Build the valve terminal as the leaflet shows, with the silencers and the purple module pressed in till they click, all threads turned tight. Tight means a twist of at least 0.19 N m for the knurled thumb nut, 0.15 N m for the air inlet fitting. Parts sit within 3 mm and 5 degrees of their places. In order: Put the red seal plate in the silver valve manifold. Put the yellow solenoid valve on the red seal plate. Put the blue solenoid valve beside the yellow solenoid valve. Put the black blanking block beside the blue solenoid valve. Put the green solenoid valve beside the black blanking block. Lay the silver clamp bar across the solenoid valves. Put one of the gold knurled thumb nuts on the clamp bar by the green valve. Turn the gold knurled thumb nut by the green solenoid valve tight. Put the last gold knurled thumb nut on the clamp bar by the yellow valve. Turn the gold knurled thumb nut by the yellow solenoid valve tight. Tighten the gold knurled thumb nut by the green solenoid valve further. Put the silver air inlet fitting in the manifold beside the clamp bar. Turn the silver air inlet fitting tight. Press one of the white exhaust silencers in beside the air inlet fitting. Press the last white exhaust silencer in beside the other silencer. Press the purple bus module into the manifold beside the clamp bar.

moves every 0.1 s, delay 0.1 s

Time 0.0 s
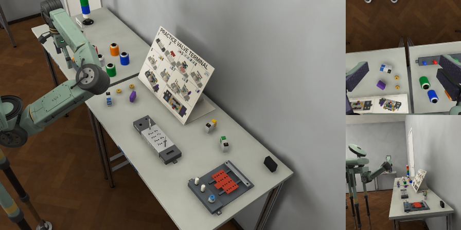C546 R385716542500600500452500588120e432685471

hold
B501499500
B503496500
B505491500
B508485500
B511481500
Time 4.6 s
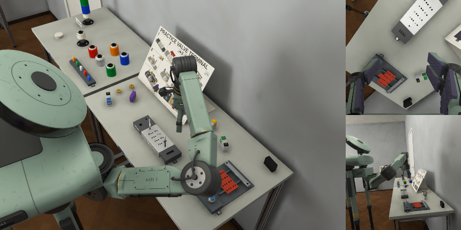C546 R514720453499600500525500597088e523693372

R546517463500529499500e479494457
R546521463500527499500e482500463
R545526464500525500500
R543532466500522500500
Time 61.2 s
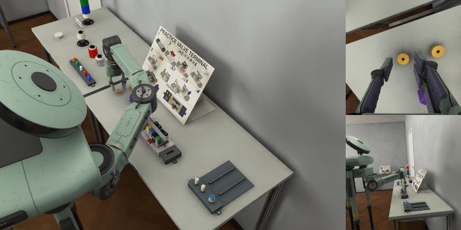C546 R435768558500600500596500530042e476716478

R500511500
hold
hold
R500500500
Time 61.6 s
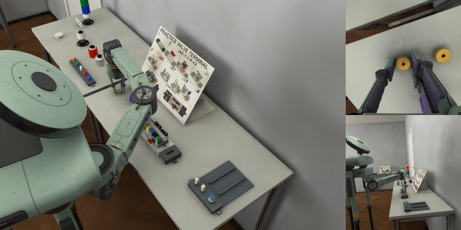C546 R435772558500600500595500530031e476718478

R500500500500500500470
hold
hold
hold
hold
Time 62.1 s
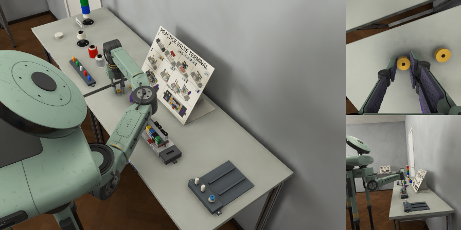C546 R435772558500600500595500530024e476718478

hold
hold
hold
R500486499
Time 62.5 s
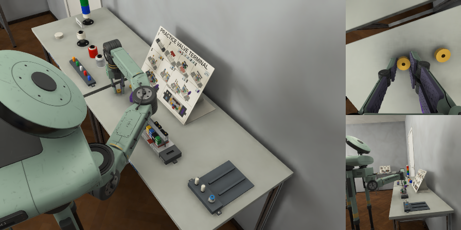C546 R435772558500600500596500530023e476718478

R502470497500499500500
R507454490500495500500
R513447481500489500500
R520450471500481500500
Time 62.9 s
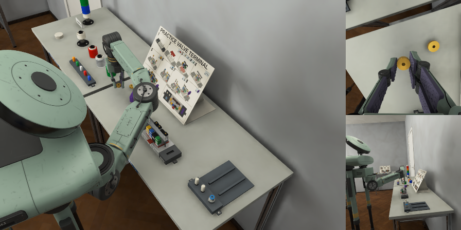C546 R437759555500600500594500534023e478712477

R524457463499473500500
R528466459499466500500e539481471
R529473456499461500500e539483468
R529480455498457500500e538490467
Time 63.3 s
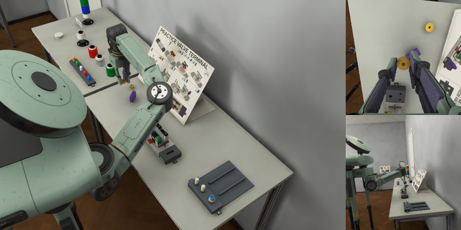C546 R447742540500600502573499569023e492703467

R530485455498454500500e536495466
R529489458498453500500e532491464
R529491458499451500500e531495463
R528492457499450500500e529495461
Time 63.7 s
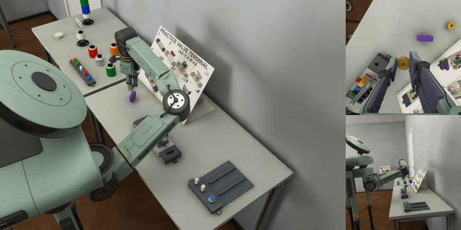C546 R459736522500600501516499599023e507699452

R528494457499450500500e527498460
R528495459499450500500e523496459
R528497458499449500500e522499457
R528498458499451500500e519497455
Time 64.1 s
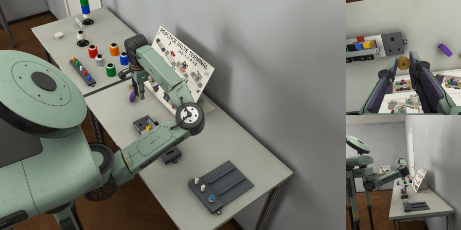C546 R470733505500600501447499585023e518697435

R528499457499452500500e518500453
R530500455499452500500e516500448
R531502454499454500500e512498445
R532506453499457500500e511507445
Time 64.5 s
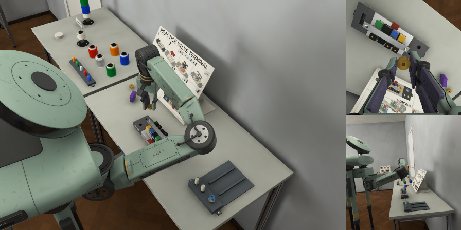C546 R482733487500600501405499532023e526697415

R531511452499460499500e509512443
R527520459499469500500e507519450
R522527466499477500500e506525458
R513529480499488500500
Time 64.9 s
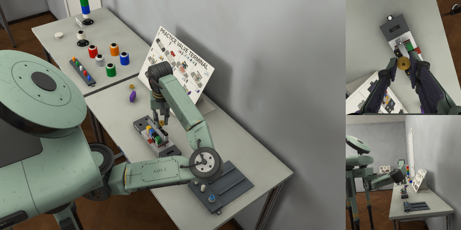C546 R493739468500600501402500482023e529702391

R506525491499495500500
R501515498
hold
R500500500
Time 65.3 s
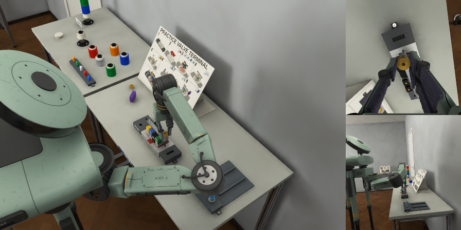C546 R496747465500600500403500475023e531710385

hold
R500500500
R500501500
R500503500
R500504500
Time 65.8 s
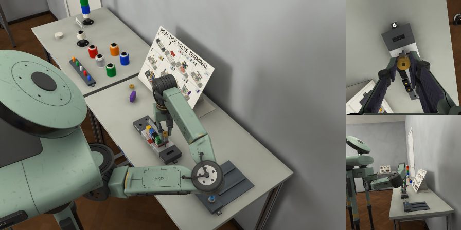C546 R496747464500600500403500475023e531710385

R500505500
R500505500
R500505500
R500504500
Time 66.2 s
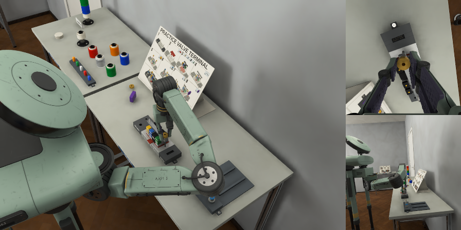C546 R496750464500600500403499475023e531711384

R500504500
R500504500
R500505500
hold
